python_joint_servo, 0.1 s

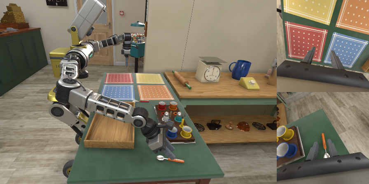R joints 86 79 -101 66 -84 34 0, 528 -628 47, 65 -15 -74, -23 -97 0, 31. L joints 97 48 -77 119 104 -104 73, 360 171 172, 0 0 -100, 0 -100 0, 50. Torso joints 284. Base. Camera 335 -1041 543, 10 88 -46, 100 -8 4
right.servo_j([1.509, 1.381, -1.768, 1.155, -1.470, 0.597, -0.005])
right.gripper.move(0.031)
left.servo_j([1.697, 0.844, -1.342, 2.082, 1.807, -1.808, 1.272])
left.gripper.move(0.050)
torso.move(0.284)
base.move(0.000, 0.000, 0.000)

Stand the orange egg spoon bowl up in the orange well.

right.servo_j([1.498, 1.376, -1.769, 1.147, -1.460, 0.586, -0.013])
